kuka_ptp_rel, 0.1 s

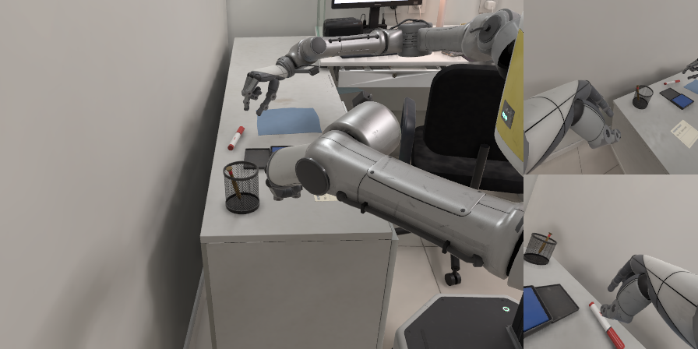R joints 25 72 -25 101 104 -27 -22, 686 -388 107, 36 40 -85, 74 44 52, 16, tips 15 27 134, 17 73 135, 6 47 80, -11 43 71. L joints 54 80 -48 110 -81 45 -139, 562 196 208, -14 -56 -82, -98 17 5, 15, tips 15 -29 134, 16 -74 135, 7 -46 80, -11 -44 71. Torso joints 579. Camera 576 901 645, 6 -86 -51, -100 -6 -2

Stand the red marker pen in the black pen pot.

R: PTP_REL {A1 1.39, A2 0.29, A3 -1.77, A4 -1.01, A5 -1.23, A6 -0.31, A7 5.05}
R: GRIP(15.9)
L: PTP_REL {A1 -0.12, A2 0.10, A3 0.05, A4 0.02, A5 0.10, A6 -0.04, A7 -0.13}
L: GRIP(15.3)
